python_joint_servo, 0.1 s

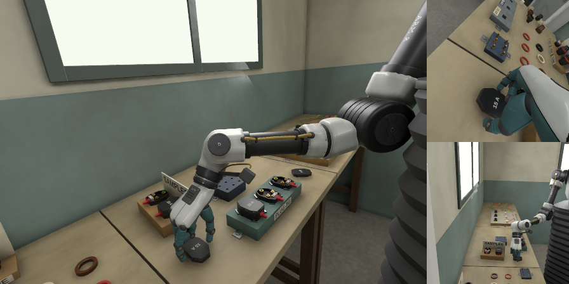R joints 18 2 74 27 -64 -46, 515 -172 18, 0 0 -100, 76 64 0, 39, tips 15 10 124, 15 83 125, 6 43 74, -10 40 66, -21 39 59. Torso joints 455. Base. Camera 451 198 375, 1 -95 -30, -100 2 -9
arm.servo_j([0.311, 0.028, 1.290, 0.478, -1.120, -0.807])
arm.gripper.move(0.039)
arm.move_thumb(0.015, 0.010, 0.124)
arm.move_index(0.015, 0.083, 0.125)
arm.move_middle(0.006, 0.043, 0.074)
arm.move_ring(-0.010, 0.040, 0.066)
arm.move_little(-0.021, 0.039, 0.059)
torso.move(0.455)
base.move(0.000, 0.000, 0.000)

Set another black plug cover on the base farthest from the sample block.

arm.gripper.move(0.033)
arm.move_thumb(0.014, 0.015, 0.124)
arm.move_index(0.015, 0.078, 0.125)
arm.move_ring(-0.010, 0.040, 0.065)
